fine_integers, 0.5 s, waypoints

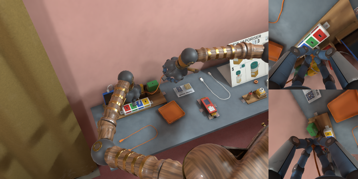R 733 -91 250, 43 10 -90, -18 98 3, 5, tips 0 -13 177, 13 0 178, 1 12 177, -12 0 178. L 789 124 118, 16 -15 -98, 18 98 -12, 3, tips 0 10 178, 16 0 178, 0 -12 178, -13 0 178. Base. Camera -44 514 1425, 54 -27 -80, -51 -86 -6
73259,-9061,25001,-2354,26779,905,490,0,-1267,17744,1253,-37,17817,85,1183,17717,-1161,-2,17809,78933,12443,11834,2578,29530,-2097,265,0,1043,17768,1583,39,17845,29,-1182,17823,-1347,42,17809,0,0,0

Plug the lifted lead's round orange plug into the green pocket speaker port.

73278,-9053,24991,-2354,26781,904,0,0,580,16489,-1843,-33,15619,-31,-1606,15724,1836,-9,15615,78737,12692,8401,2099,29638,-2316,0,0,-891,16426,-1469,-15,15722,6,1876,15623,1637,-55,15717,5,2,0
